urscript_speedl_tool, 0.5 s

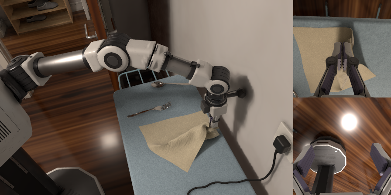R -237 802 -82, 0 100 0, -51 0 -86, 96. L 160 752 536, 3 100 1, 24 0 -97, 2. Camera 1701, -8 74 67, 99 11 0

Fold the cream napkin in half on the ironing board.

speedl(in_tool([0.000, -0.001, 0.000, 0.00, 0.00, 0.00]), a=5) # right
rq_move(0) # right
speedl(in_tool([0.004, -0.092, 0.056, 0.00, -0.05, 0.01]), a=5) # left
rq_move(253) # left
